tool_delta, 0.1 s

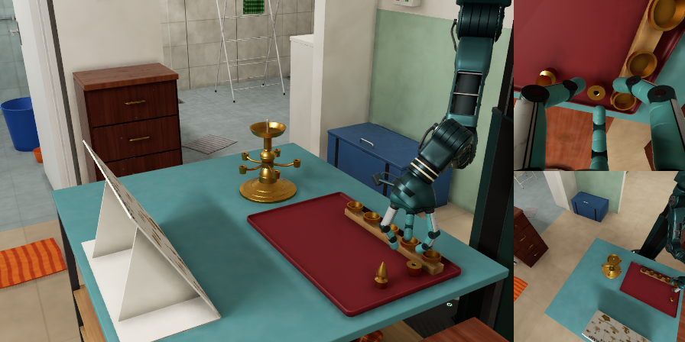R 322 599 978, 0 100 1, 97 -1 23, 42, tips 0 -29 153, 25 15 152, -25 15 152. Base. Camera 677, 0 40 92, 100 1 0

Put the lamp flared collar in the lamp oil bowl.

R480508517500499497501t500500500i500500500m500500500
